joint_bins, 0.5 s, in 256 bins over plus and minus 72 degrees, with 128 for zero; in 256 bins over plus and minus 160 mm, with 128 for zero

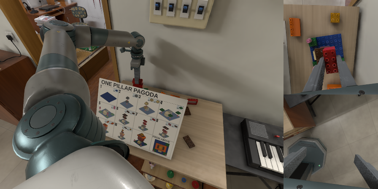R joints 102 62 -85 133 -75 98 -108, 432 -293 1104, 0 0 -100, 0 -100 0, 128. L joints 101 80 -115 92 -89 75 -37, 500 627 919, 0 0 -100, 74 67 0, 30. Torso joints 747. Base. Head 52 45. Camera 104 66 1474, 43 56 -71, 79 -61 0

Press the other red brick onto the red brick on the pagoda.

128 128 128 128 128 128 128 255 127 128 128 128 127 126 129 1 128 128 128 128 128 128
